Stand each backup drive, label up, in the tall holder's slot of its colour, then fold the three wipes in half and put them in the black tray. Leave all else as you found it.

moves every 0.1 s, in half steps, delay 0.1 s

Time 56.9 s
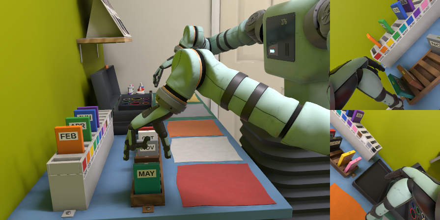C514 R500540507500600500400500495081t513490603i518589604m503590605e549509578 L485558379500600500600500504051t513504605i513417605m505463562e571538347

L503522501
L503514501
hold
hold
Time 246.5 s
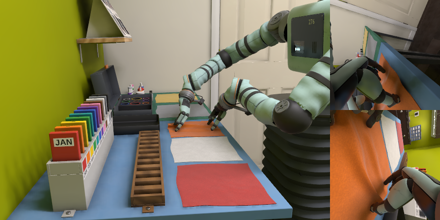C514 R506582503450586498504500400036t512505605i512571605m505536562e569522581 L540582504450586498504500400041t512497604i512423605m505463562e576547411

Rt502498500 Lt501486500i501516500m500500498
Rt502500500i502502500 Lt502478499i502524499m500500497
Rt501508500i501494500m500500499 Lt502478498i502522498
Rt501515499i501486499m500500497 Lt502486498m500500497
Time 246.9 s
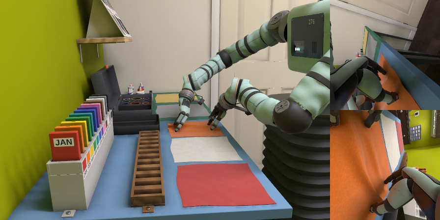C514 R506582503450586498504500400038t512504605i512573605m505536562e569522581 L540582504450586498504500400027t512488604i512433605m505463561e576547411

Rt502521498i502480498 Lm500500497
Rt502516498i502484498m500500497 Lt500499500i500504499
Rt501508499i501491499m500500499 Lt500502501i500501500
Rt500496501i500502501m500500501 Lt500509502i500494501m500500502
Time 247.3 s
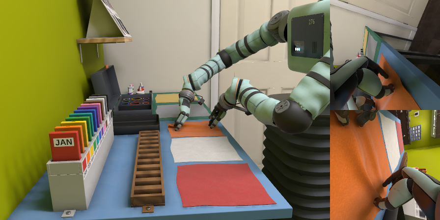C514 R506582503450586497504500400016t513520603i513560604m505536559e569522581 L540582504450586498504500400007t513474602i513445604m505463557e576547411

Rt500489501i500509501m500500503 Lt500516502i500487502m500501503
Rt500486501i500511501m500500502 Lt500518502i500485502m500501504
Rt501487501i500513501m500500502 Lt500516501i499484501
Rt501490500i500513500 Lt500512500i499486500m500499503
